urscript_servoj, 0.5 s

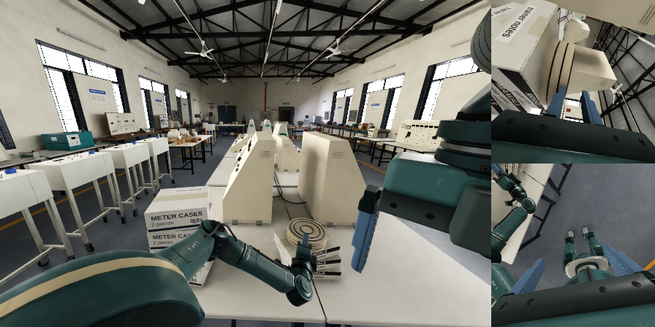R joints 129 11 -82 98 131 -98 93, 287 28 543, 0 0 -100, 0 -100 0, 110. L joints 61 39 -101 82 150 77 32, 634 301 212, 92 39 1, -1 0 100, 30. Torso joints 503. Camera 93 69 698, 65 70 -29, 73 -68 0
servoj([2.2598, 0.1905, -1.4315, 1.7081, 2.2860, -1.7091, 1.6185]) # right
rq_move(0) # right
servoj([1.0601, 0.6720, -1.7655, 1.4264, 2.6145, 1.3466, 0.5641]) # left
rq_move(186) # left
set_torso([0.503])

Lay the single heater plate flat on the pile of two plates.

servoj([1.0794, 0.7726, -1.7694, 1.7539, 2.6260, 1.5373, 0.4431]) # left
rq_move(69) # left
